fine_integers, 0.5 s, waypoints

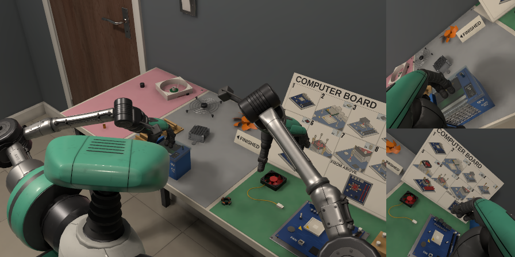R 499 -104 280, 0 0 -100, 100 0 0, 96, tips 15 -12 123, 21 106 124, 4 106 125, -13 107 122, -28 104 102. L 474 290 101, 4 1 -100, -99 -10 -4, 55, tips 15 -12 124, 24 -82 125, 6 -82 124, -10 -40 66, -21 -39 60. Base. Camera -165 -515 901, 57 59 -58, 70 -71 -3
49895,-10392,28001,-22181,-22214,62,9600,1496,-1203,12307,2111,10564,12424,395,10632,12533,-1254,10668,12163,-2815,10436,10223,47380,29039,10078,-23021,20845,-309,5537,1510,-1184,12446,2388,-8207,12453,617,-8236,12418,-972,-4016,6635,-2129,-3914,5966,0,0,0

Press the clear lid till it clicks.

50122,-10291,27896,-22176,-22206,100,9600,1492,-1201,12307,2112,10562,12425,393,10631,12533,-1256,10666,12164,-2816,10434,10224,47257,29102,7884,-23158,21004,42,5549,1502,-1174,12444,2376,-8237,12535,696,-8247,12629,-974,-4013,6571,-2155,-3875,5923,-12,-6,-1
